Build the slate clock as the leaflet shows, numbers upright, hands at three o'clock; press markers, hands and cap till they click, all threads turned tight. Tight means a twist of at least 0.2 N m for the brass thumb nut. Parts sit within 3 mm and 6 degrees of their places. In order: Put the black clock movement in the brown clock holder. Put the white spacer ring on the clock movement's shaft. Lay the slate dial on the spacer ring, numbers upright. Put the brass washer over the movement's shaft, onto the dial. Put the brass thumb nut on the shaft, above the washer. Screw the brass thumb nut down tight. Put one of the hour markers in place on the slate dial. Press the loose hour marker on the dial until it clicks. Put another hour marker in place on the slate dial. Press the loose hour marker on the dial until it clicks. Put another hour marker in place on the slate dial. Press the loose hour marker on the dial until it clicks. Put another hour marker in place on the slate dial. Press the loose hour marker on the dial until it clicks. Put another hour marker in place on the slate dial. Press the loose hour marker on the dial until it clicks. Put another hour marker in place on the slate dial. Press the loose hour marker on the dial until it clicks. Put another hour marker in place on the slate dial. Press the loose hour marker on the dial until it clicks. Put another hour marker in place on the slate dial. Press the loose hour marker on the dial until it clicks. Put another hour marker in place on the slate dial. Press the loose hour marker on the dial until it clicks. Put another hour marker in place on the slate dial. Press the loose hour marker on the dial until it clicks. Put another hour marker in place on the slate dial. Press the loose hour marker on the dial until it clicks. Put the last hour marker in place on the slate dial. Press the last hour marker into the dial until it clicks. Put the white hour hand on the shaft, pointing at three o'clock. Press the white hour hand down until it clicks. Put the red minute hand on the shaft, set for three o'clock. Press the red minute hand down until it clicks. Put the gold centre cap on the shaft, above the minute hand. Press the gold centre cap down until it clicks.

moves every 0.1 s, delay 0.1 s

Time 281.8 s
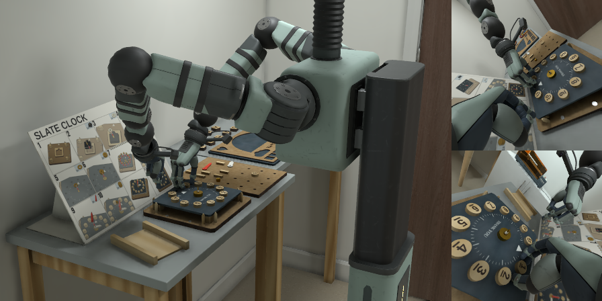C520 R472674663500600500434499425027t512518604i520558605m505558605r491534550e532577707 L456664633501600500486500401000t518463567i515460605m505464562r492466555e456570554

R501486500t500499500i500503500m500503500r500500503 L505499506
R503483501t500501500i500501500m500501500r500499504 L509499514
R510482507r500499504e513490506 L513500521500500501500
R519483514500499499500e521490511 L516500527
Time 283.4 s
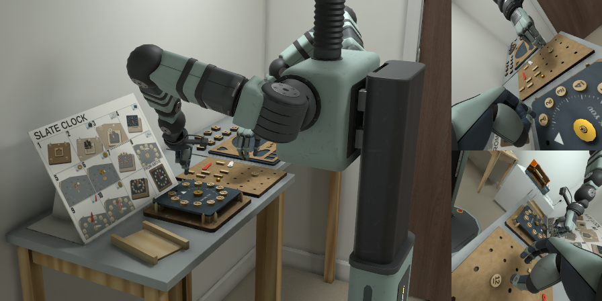C520 R519666700499600500437499423030t513517605i520560605m505560605r491533555e584571721 L473666663500600500485500401000t518463567i515460605m505464562r492466555e460575583

R508521505
R503517500
R501509499
R501502499500499500500
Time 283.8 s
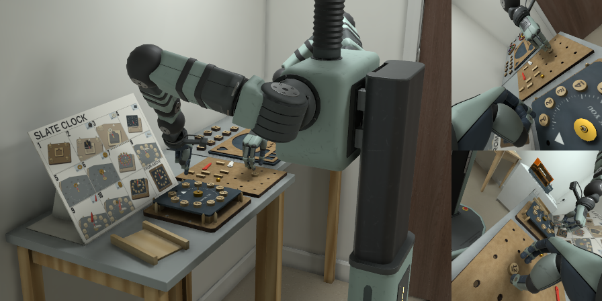C520 R522675702500600500437500422030t513517605i520560605m505560605r491533555e583575722 L472667663500600500485500401000t518463567i515460605m505464562r492466555e460574583

hold
R500499498
hold
hold
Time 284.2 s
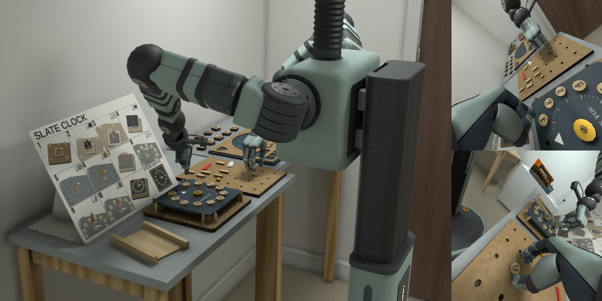C520 R522675702500600500438500422030t513517605i520560605m505560605r491533555e583575722 L473666663500600500485500401000t518463567i515460605m505464562r492466555e460574583

L500499498
R500498498
L500499498
R500499498
hold
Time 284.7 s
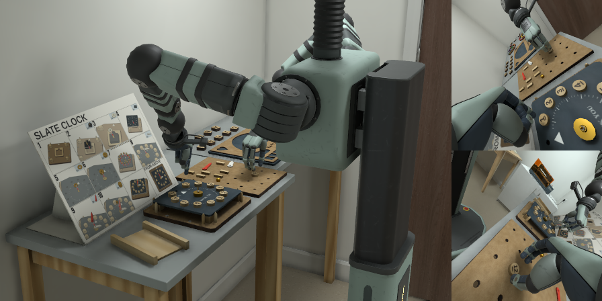C520 R522675702500600500438500422030t513517605i520560605m505560605r491533555e582575722 L472666663500600500485500401000t518463567i515460605m505464562r492466555e460574583

hold
R501504499 L500509498
R501510499 L500518498
R500511499 L500518498500499500500
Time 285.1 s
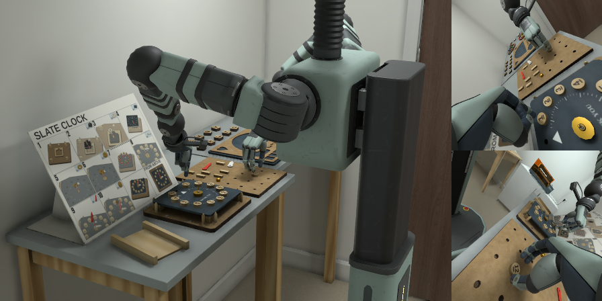C520 R522677702500600500438500422030t513517605i520560605m505560605r491533555e582576722 L472669663500600500485500401000t518463567i515460605m505464562r492466555e460575584

R500509499 L500512499
R501506498 L501510499
R501503499 L501511497
R500501499 L500511496i499497501
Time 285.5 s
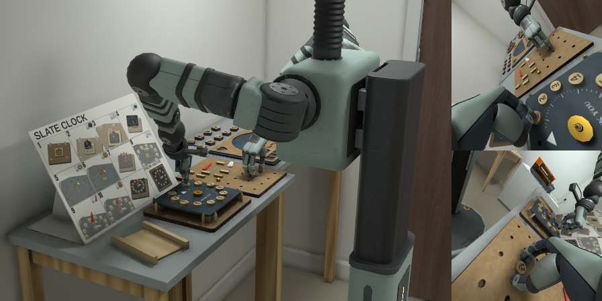C520 R522680702500600500438500422030t513517605i520560605m505560605r491533555e579578723 L472673664500600501486501401000t518463567i515463604m505464562r492466555e459579585

hold
R499500500
Rt500502500i500499500m500498500 Li499495502
Rt500505500i500495500m500495500
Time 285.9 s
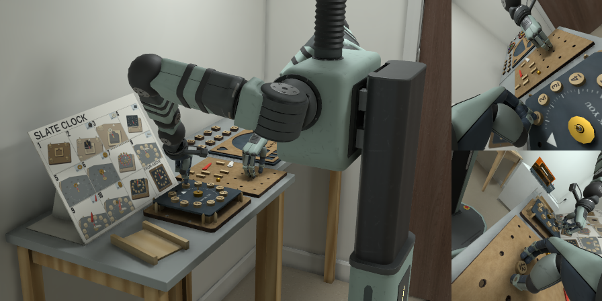C520 R522681702500600500438500422030t513517605i520560605m505560605r491533555e579578723 L472674664500600501486501401000t518463567i515464603m505464562r492466555e459580585

Li499494502
Rt500505500i500495500m500495500 Li498493502
Rt500505500i500495500m500495500
Rt500505500m500499500 Li498491503
